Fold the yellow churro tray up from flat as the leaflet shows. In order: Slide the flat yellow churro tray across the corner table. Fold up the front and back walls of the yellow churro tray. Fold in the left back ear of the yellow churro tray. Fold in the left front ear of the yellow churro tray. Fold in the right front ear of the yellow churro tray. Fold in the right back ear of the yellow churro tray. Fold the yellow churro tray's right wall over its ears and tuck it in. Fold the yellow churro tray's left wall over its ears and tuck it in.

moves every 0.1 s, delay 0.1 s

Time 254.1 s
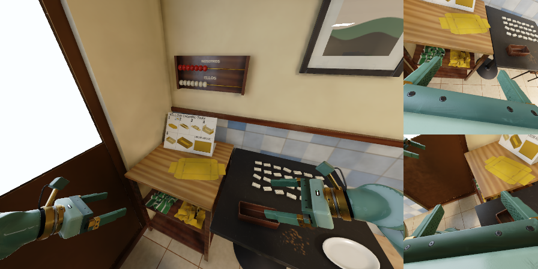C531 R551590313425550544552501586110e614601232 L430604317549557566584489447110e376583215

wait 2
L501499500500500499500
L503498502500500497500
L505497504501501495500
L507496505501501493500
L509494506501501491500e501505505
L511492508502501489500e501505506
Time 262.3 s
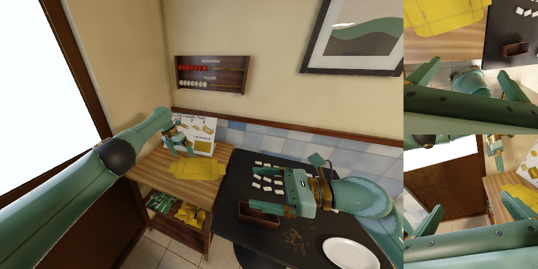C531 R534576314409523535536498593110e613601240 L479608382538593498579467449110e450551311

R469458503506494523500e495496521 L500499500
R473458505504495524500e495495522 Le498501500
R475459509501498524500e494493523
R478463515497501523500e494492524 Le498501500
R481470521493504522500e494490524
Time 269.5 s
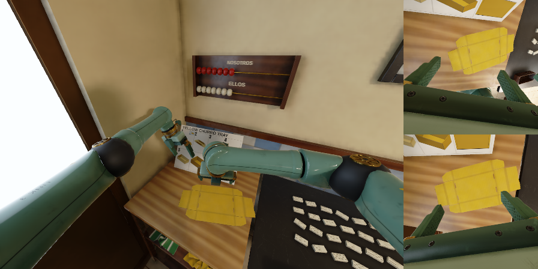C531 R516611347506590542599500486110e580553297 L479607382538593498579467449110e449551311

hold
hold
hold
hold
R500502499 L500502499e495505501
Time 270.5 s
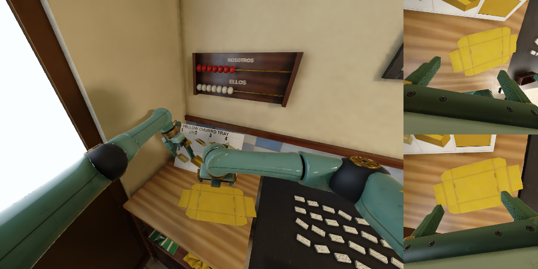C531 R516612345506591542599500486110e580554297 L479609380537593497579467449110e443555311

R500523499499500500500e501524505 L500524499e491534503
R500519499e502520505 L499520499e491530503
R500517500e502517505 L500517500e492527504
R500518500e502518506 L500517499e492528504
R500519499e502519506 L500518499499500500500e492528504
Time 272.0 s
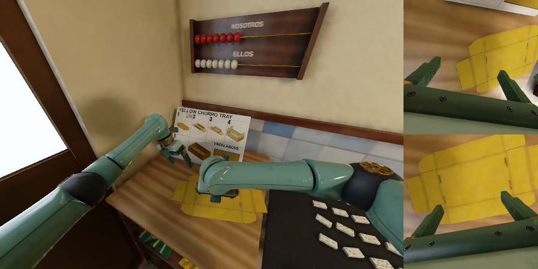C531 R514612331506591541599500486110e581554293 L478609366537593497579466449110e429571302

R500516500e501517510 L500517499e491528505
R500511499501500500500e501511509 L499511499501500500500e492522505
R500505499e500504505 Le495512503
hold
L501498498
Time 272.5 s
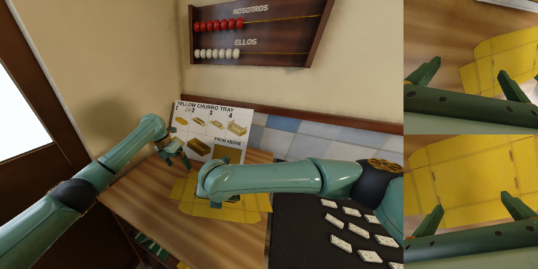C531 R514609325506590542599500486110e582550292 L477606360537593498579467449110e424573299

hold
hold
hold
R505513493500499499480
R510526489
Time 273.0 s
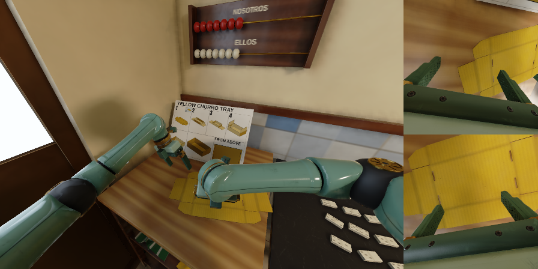C531 R514609326506591542599500486110e582550292 L477606360537593498579467449110e424573300

R509524491 L500500500
R503513496
R500506499
R500503499
R500502500
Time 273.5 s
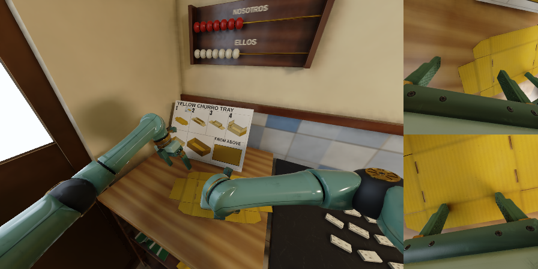C531 R517618323506590542599500487090e584556291 L477606361537593498579467449110e424573300

hold
hold
R498502499
R493503497499501500500
R483504494499502500500
R471505491498504500500
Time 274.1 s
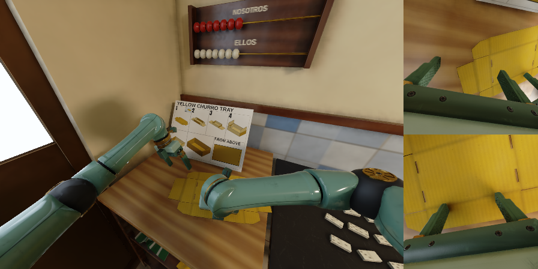C531 R515618322506591542599500485090e583556291 L477606361537593498579467449110e424573300

R464505488498505500500
R462505487498506500500
R461505487498506500500
R462504487497505500500
R462504486497505500500
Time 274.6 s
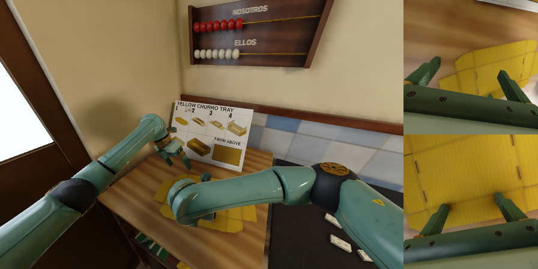C531 R497618317510591540597500476089e565555295 L477606361537593498579467449110e424573300

R462504487498505500500
R466504488498504500500
R474504490498503500500
R483504493
R491504496499501500500
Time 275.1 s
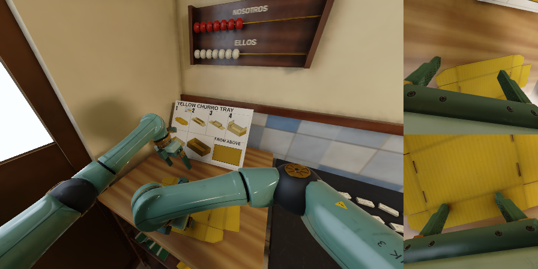C531 R481618312512592536595500468089e546554293 L477606361537593498579467449110e424573300

hold
hold
R499497498 L511507497502500507460
R499492497498500500460 L523514495504499514460
R500490492494503502460 L531517494505499517460
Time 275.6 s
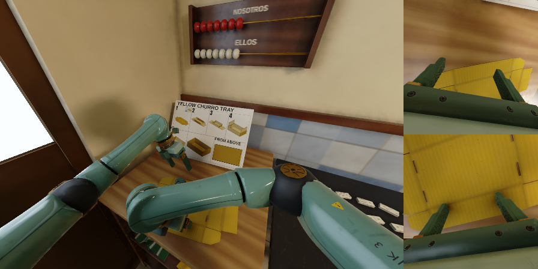C531 R480618311512593535595500468088e545554293 L480608360531595499581473448078e426573300

R500494485489506504460 L530516493505499517460
R499497481486507506460 L529517493504499517460
R499498481485507506464 L527515494504499516471
R500497481485507506500 L519509496503500510500
R500498481485507505500 L507503498502500504500
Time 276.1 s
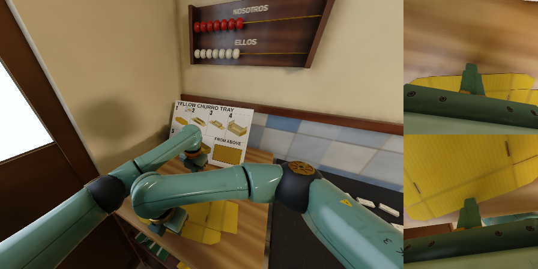C531 R480615303507599514591500458000e547553293 L495617357502600507586502449000e442572302

R499498480485507505500
R499498482486507505500
R500498489491504503500
R500499495
hold
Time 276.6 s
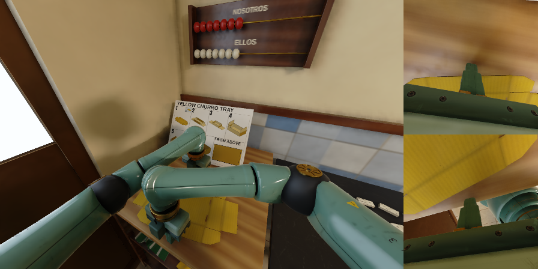C531 R480614296500600492586496450000e551556294 L496617357501600508586504449000e444572302

hold
R500508501 L499504498
R500515502500501500500 L498509496
R499514502 L498510497
R500509501 L499508499
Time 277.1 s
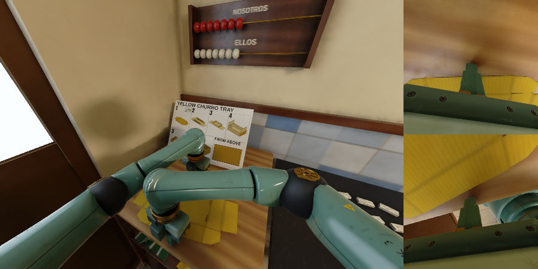C531 R480618296500600492586496449000e551558293 L495620356501600508586504449000e444573301

R500504499
L500502499
hold
hold
R501501502 L500502496
R502501505 L500502493
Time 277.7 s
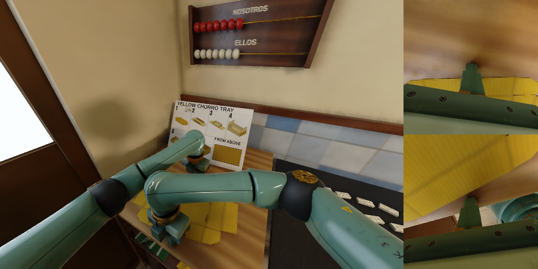C531 R479620296500600492586496449000e551559293 L495620356501600508586504449000e444574301

R503501508 L499502491
R503501509 L498502491
R503501509 L497502491
R502501508501500501500 L498501493498500499500
R503500508506501506500 L498500494495501494500
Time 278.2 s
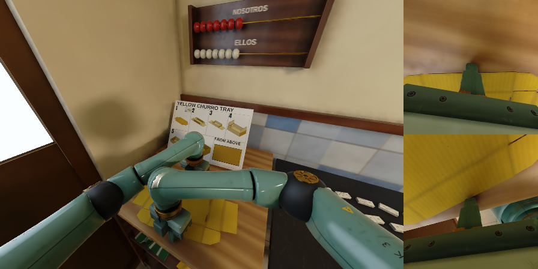C531 R480620299499600491586496449000e551560293 L494620353501600509586504449000e441576300

R503499508510502512500 L499499494491501488500
R503498508512502515500 L499499494488502484500
R504497509513502516500 L500498494488502483500
R504496510513503516500 L499498494488502484500
R504494510512502515500 L499496493488501484500
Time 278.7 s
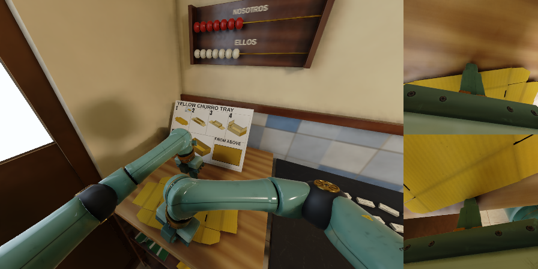C531 R480619298475597504583523450000e564566292 L494619353525597496583477449000e436577299

R505491511512496511500 L498494492489496488500
R506490513511489506500 L497493491490489493500
R505491511509486502500 L496491489490485498500
R505494508508486500500 L496490486490485501500
R503497506506490499500 L497489481489490501500
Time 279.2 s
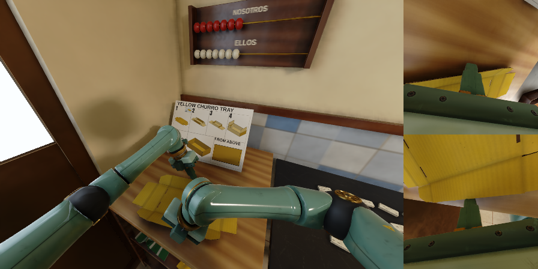C531 R480615300459591511585542468000e574571290 L493614351541590488585457468000e432578299

R502498503503495499500 L499488477489496499500
L498494474489499497500
L495501473490500497500
R500497502502501499500 L494507475493500498500
R501496503503500499500 L494510480
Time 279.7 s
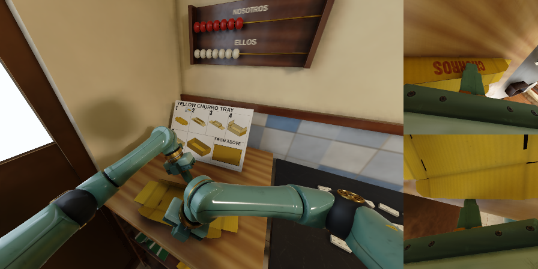C531 R481614300459591511587542476000e575570289 L492612339545586476585451482000e424579297

R502495505504500499500 L496512485
R503494508505500499500 L497512490
R503491511506500499500 L499510494
R503490515508501500500e502498500 L499508495
R501492517510500501500
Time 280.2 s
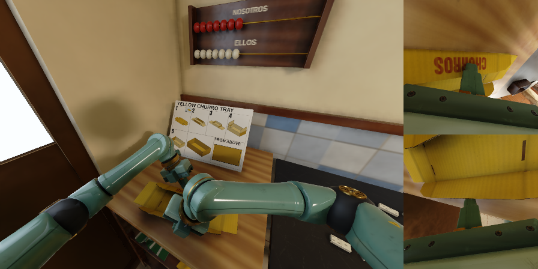C531 R482611303461590517588543479000e575568290 L490615334546585476585450483000e420583294

R499495518512500502500
R501498521511500502500
R505502524508500501500 L500506498
R507508524
R506513520502500500500
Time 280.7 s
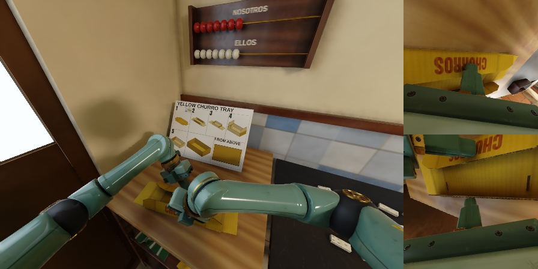C531 R483610314458585531587548487000e577570289 L490616334546585475585450483000e420583293

R505517514 L500506498
R504518510 L499507497
R503516507 L499508497
R502514505
R502507502499501498500 L500502499
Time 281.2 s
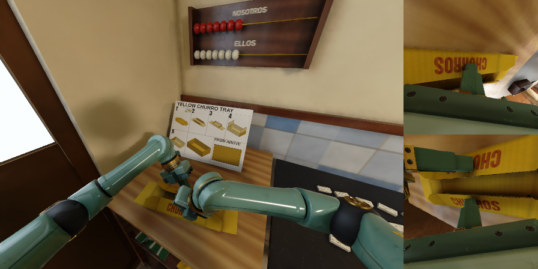C530 R484615319457584533586549488000e579573288 L490616334546586476585450483000e420584294

R500496497 L501495503
R497489488 L503488511
R495485479 L506484520
R491489469 L509488529
R492495468499500500500 L508496533
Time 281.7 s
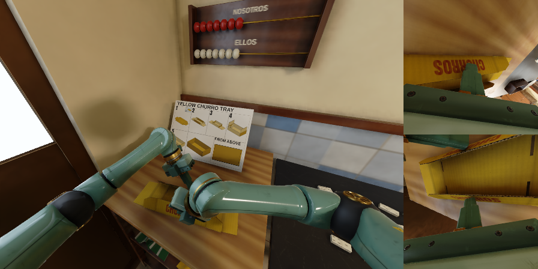C531 R483610313458585533587548487000e578571289 L492611339545586474585450483000e423579296

R502489483497500501500 L497501527502500501500
R513479502494500501500 L485502519504500502500
R517480520492500502500 L477502514505500502500
R516491530492500502500 L476503513505500502500
R513506533492500502500 L476504512504499502500
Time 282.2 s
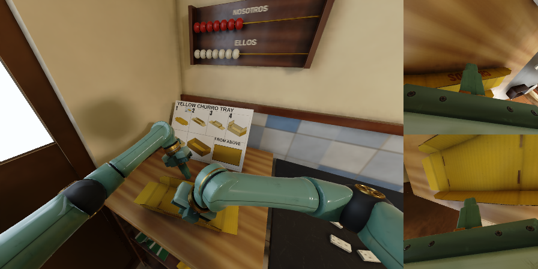C531 R487604312456586525586548483000e581566290 L487612351543588478586453481000e430574300

R511518531492500502500 L475504510504500502500
R507528523493500502500 L474504507504500502500
R505532516494500502500 L474504506504500502500
R502527507496500501500 L475504505504500502500
R501517502 L475504505504500502500
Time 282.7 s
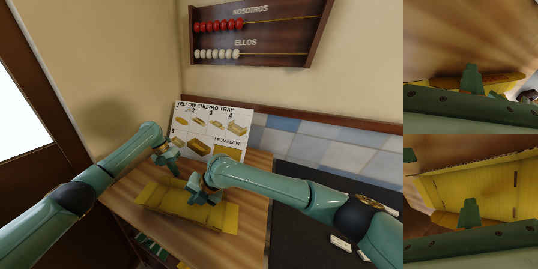C531 R491615325454588513584548477000e582571287 L473614356540590484588457478000e423574299

R500510499 L474505505504500502500
R500506499 L476505504504500501500
L485504502502500501500
L494502501
hold
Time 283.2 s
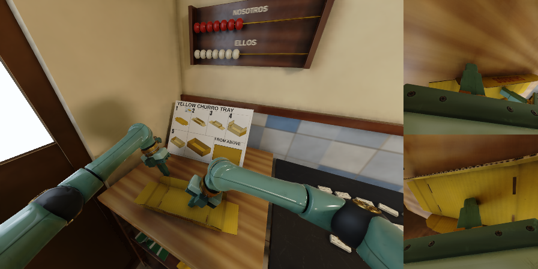C531 R491618325453587514584549477000e582574287 L463617358538592489589461475000e417576296

hold
L492501485
L486502469
L488501461
L497499461
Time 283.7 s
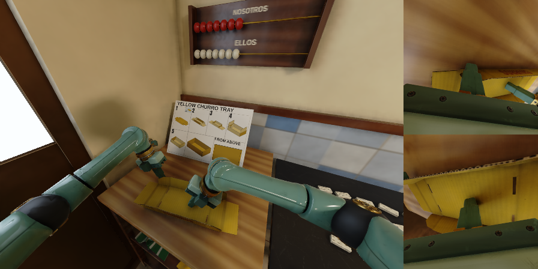C531 R491618325453587514584549477000e582574287 L459617350537592490589461475000e410578292

L508498467
L516497474
L524500484
L528502493
L526504503
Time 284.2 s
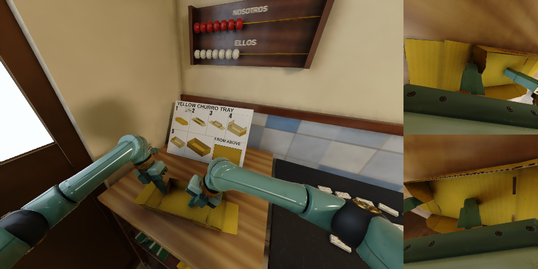C531 R491618325453587514584549477000e582574287 L466617337537592490589461475000e402581286

L519505509
L510503508
L503501500
L495495481
L489489465
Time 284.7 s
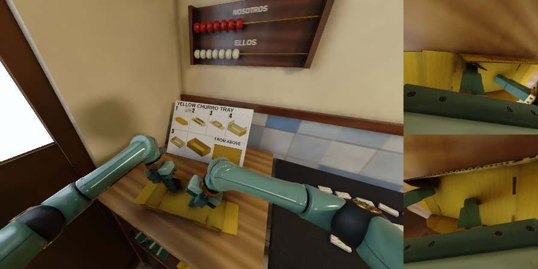C531 R491618325453587514584549477000e581574287 L473618338537592489589461475000e409582289

L485476465
R500505499 L483465475
L475467476
L467477472
L464494468
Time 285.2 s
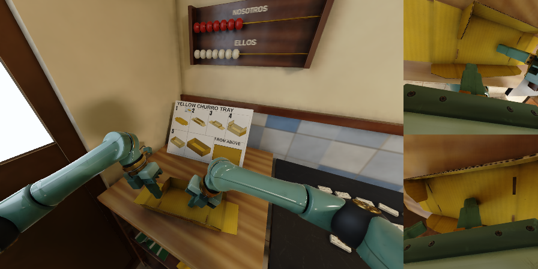C531 R491618325453587514584549477000e581574287 L463605323538592490589461475000e393576282

L467510469
L476528480
L486538496e496518480
L495530516
L502515532
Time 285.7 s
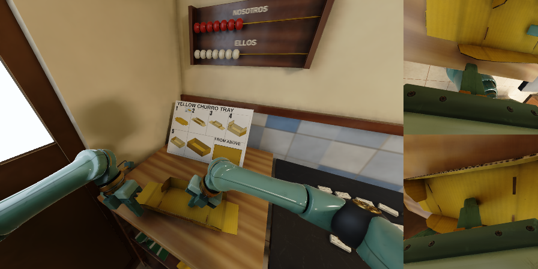C531 R491618325453587514584549477000e582574287 L450615314538592489588460475000e381577268

L510503538
L517498534
L523496524
L527496513501500500500
L528499501
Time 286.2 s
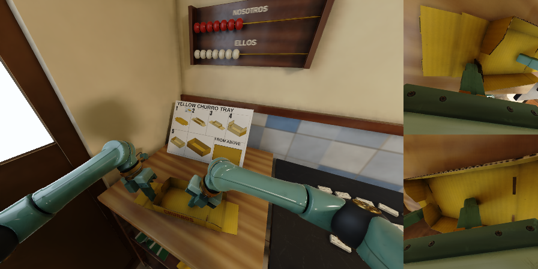C531 R491619325453587514584549477000e581574287 L458617329538592488589461475000e393581279

L526503491
L519505484
L511505482
L504503487
L502501497
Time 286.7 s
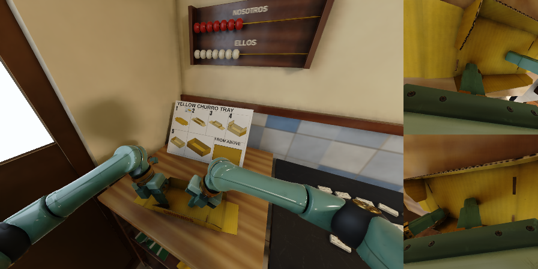C531 R491619325453587514584549477000e581574287 L468618324538592489588461475000e397584281

L503499510499500498500
L506497520499500496500
L511496523499500496500
R501504499 L516496518499500496500
R500499499 L520497505499500495500
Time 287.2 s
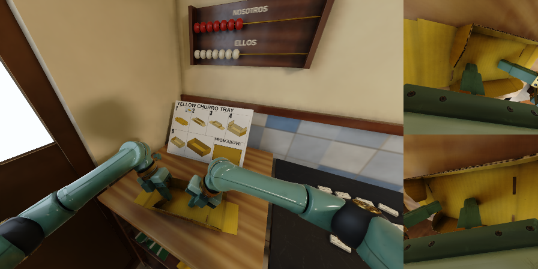C531 R491619325453587514584549477000e582574287 L472617331542590488587456476000e401584283

R502492498 L520499492499500495500
R512480491499500499500 L513504490
R523471483499500498500 L505509495
R527470474499500497500 L501509499
R525474468499500497500 L500506500
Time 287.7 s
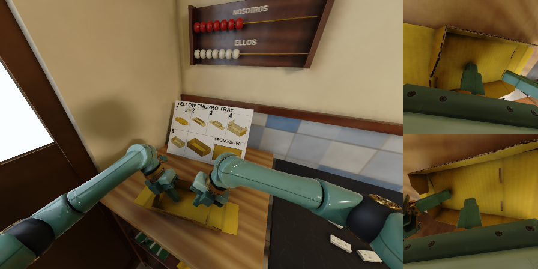C531 R497610320455588513585547476000e587570286 L478619329547587486584452476000e405586284

R520479463499500497500 L500504500
R516486458499499497500
R512499456498499497500e514498494
R511513459498500496500
R509529473498500496500
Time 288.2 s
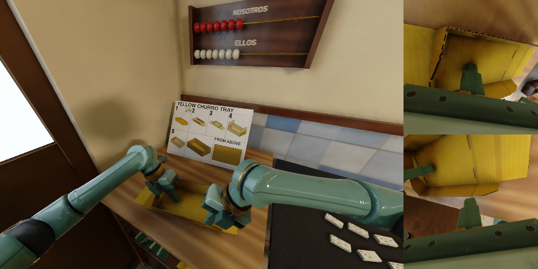C531 R506604300459591512587542476000e599563283 L478619329547587487584451476000e405587284

R508537488
R505527497
R502510499500500499500
R500501500
hold
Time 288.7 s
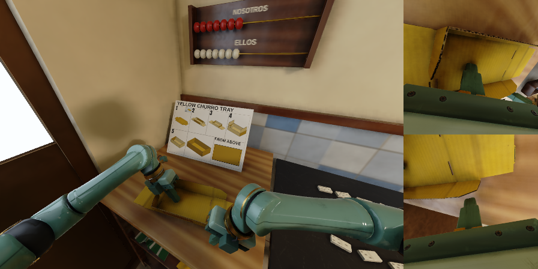C531 R509615295462592511589539475000e601570280 L478619329547587487584451476000e405587284

hold
hold
R508502515500499500500
R515504529
R512502537
R503499537
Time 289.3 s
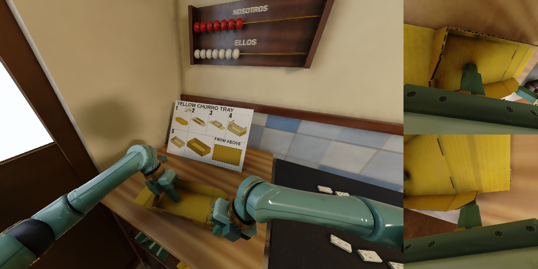C531 R513616303463592510589539476000e602569279 L478619329547587487584451476000e405587284

R492497532500500500500
R484497525
R476499515
R472502506
R475505496
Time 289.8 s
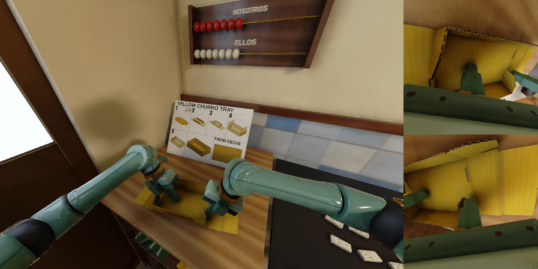C531 R505616316463592510589539476000e594568284 L478619329547587487584451476000e405587284

R481505490
R490503491
R497501499
R505496519
R511489535
